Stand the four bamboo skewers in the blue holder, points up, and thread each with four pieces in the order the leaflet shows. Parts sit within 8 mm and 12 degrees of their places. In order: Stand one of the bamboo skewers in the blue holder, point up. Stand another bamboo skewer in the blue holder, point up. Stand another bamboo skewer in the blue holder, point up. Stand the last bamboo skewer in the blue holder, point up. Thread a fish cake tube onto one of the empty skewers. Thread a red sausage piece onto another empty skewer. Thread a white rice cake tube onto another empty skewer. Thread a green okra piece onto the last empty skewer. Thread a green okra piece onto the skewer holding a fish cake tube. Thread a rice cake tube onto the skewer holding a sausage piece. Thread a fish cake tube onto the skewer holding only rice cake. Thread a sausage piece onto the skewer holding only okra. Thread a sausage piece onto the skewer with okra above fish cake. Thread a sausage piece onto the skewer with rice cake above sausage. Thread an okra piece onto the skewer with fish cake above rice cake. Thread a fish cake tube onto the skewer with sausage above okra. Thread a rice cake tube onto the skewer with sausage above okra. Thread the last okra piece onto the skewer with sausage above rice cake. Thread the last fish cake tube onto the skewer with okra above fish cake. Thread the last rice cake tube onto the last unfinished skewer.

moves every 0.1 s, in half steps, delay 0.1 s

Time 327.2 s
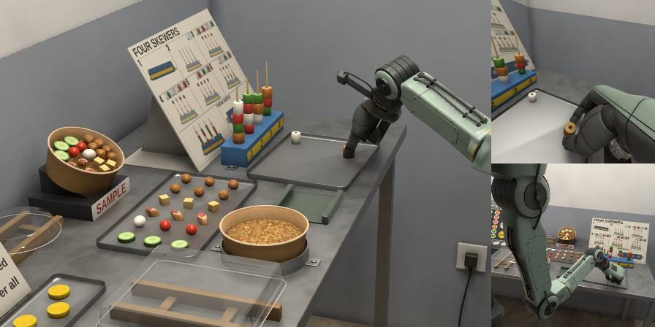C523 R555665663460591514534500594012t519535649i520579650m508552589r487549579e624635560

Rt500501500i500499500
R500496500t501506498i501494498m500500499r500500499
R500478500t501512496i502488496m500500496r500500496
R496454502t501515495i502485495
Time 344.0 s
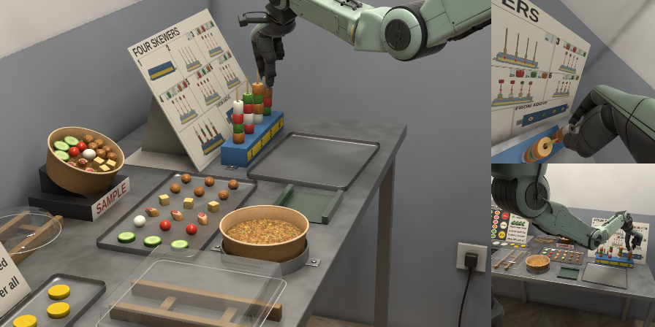C523 R510637710503600505474496597010t519536648i521574650m509554576r486552567e577589614

Rt500495500i499505500m500500501r500500501
R504498501t501490500i499511499m500501504r500498505
R515486504t501488500i499513499m500498508r501497508
R529474503t501488500i499512500m499498509r501497508
R543470489t500493501m499498508r500499506
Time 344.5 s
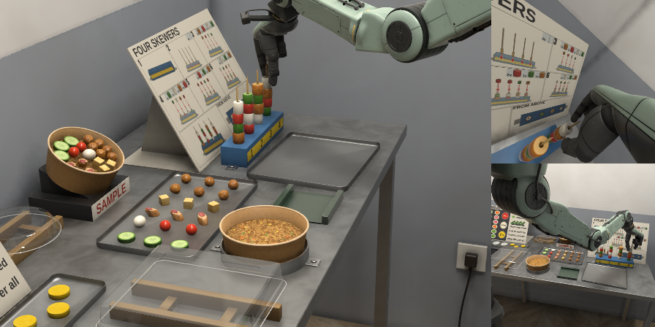C523 R515633710503600505474496597030t520522648i520589650m508553585r487549576e579591614

R551472470t500497501m500500505r500499504
R553478455r500500503
R553482445t500501500m500500502
R551484441
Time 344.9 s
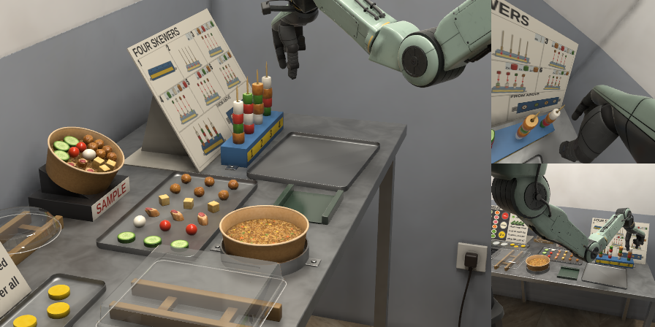C523 R527628699503600506474495596032t519521649i519591650m508552589r487549579e586604607

R549484444
R540488455
R528494469
R514496483
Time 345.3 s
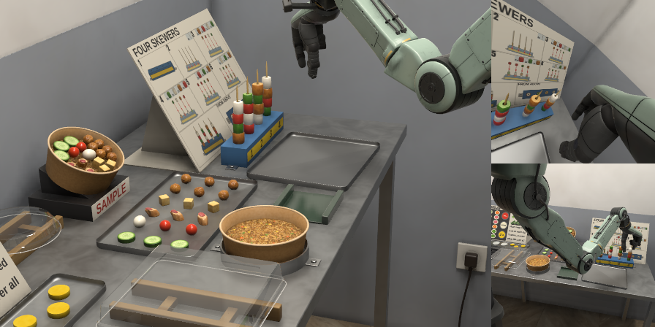C523 R534626691503600506474495596032t519521649i520591650m508552589r487549579e592612601

R506498492
hold
hold
hold
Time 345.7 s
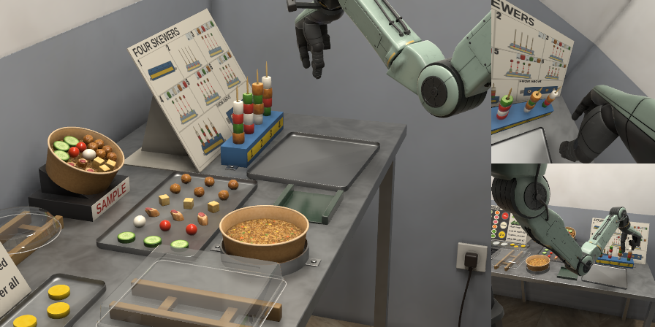C523 R535625690503600505474496597032t519521649i520591650m508552589r487549579e592612600

hold
hold
hold
hold
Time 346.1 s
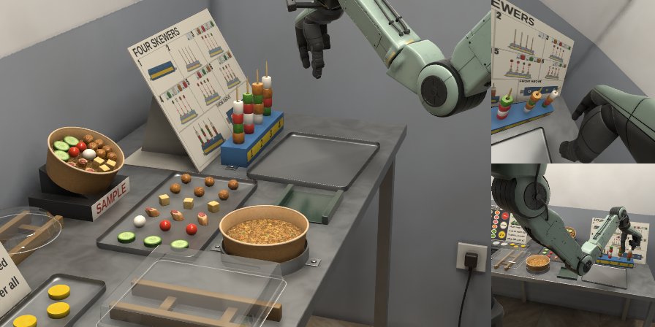C523 R535625690503600505474496597032t519521649i520591650m508552589r487549579e592612600

hold
hold
hold
hold
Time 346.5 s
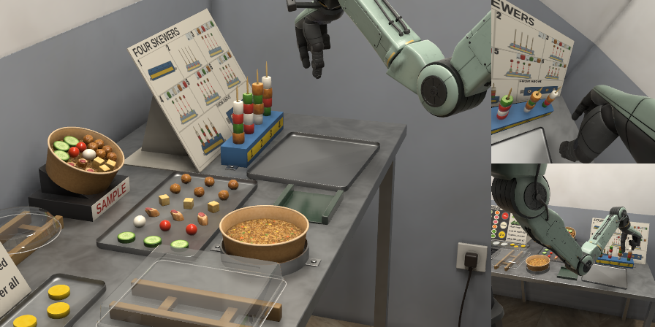C523 R535625690503600505474496597032t519521649i520591650m508552589r487549579e592612600

done
